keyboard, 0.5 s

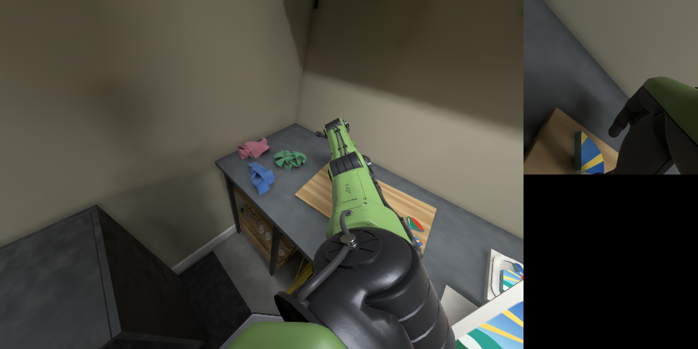R 396 556 653, 17 96 -22, 77 0 63, 29, tips 15 17 124, 15 77 125, 6 44 74, -10 40 66. Base. Head -40 45. Camera 612, 0 71 71, 100 0 0

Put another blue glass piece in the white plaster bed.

> a4 f12 j1
